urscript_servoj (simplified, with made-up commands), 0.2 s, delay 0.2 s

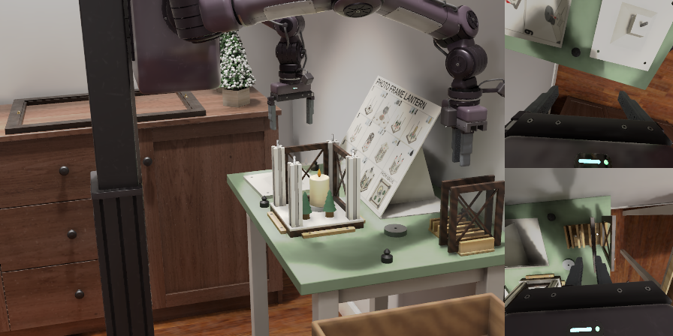R joints 101 27 -127 61 -66 24 -56, 613 -271 196, 0 0 -100, 3 -100 0, 22. L joints 98 71 -122 105 -66 -4 45, 412 375 136, 0 0 -100, -97 -23 0, 110. Torso joints 813. Base. Camera -124 -1646 682, 19 93 -31, 98 -21 -4
right: servoj([1.7610, 0.4704, -2.2131, 1.0630, -1.1519, 0.4102, -0.9756])
right: rq_move(205)
left: servoj([1.7057, 1.2450, -2.1218, 1.8269, -1.1507, -0.0674, 0.7913])
left: rq_move(0)
set_torso([0.813])
set_base([0.000, 0.000, 0.0000])

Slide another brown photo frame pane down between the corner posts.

right: servoj([1.7021, 0.4398, -2.2167, 0.9451, -1.1375, 0.4264, -1.0378])
left: servoj([1.7057, 1.2464, -2.1221, 1.8284, -1.1505, -0.0681, 0.7914])
